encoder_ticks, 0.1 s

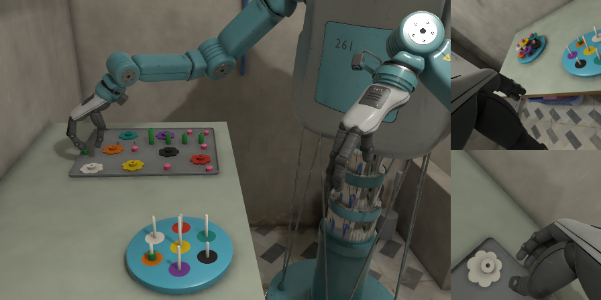R joints 21 38 0 78 18 -64 33, 511 -534 843, 0 0 -100, 79 -61 0, 25, tips 15 27 124, 24 67 125, 6 67 125. L joints 37 29 -47 139 17 -113 58, 388 132 991, 0 0 -100, -100 0 0, 96, tips 15 12 123, 21 -106 124, 4 -106 125. Torso joints 352. Base. Camera 931 357 1290, -65 -61 -44, -69 72 2
2287,2485,2050,2931,2250,1319,2426,25,15,27,124,24,67,125,6,67,125,2474,2381,1518,3630,2244,765,2712,96,15,12,123,21,-106,124,4,-106,125,352,0,0,2048

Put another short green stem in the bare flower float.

2290,2503,2074,2852,2261,1370,2412,25,15,27,124,24,66,125,6,67,125,2474,2381,1517,3630,2244,764,2712,96,15,12,123,21,-106,124,4,-106,125,352,0,0,2048
